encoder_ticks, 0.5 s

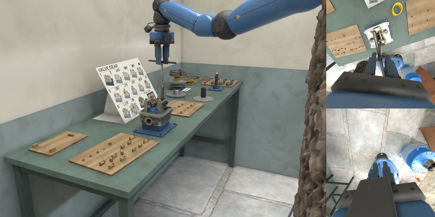R joints 53 -1 111 0 -110 1, 284 -488 96, 0 0 -100, -81 -58 0, 16. L joints -3 61 48 0 -109 170, 728 185 315, 0 0 -100, -23 -97 0, 26. Torso joints 724. Base. Camera -104 1084 484, 65 -70 -30, -74 -68 0
2654,2035,3315,2049,792,2060,16,2017,2747,2596,2049,803,3977,26,724,0,0,2048

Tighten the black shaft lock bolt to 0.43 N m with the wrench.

2654,2036,3314,2049,792,2060,15,2018,2746,2598,2049,801,3977,0,724,0,0,2048
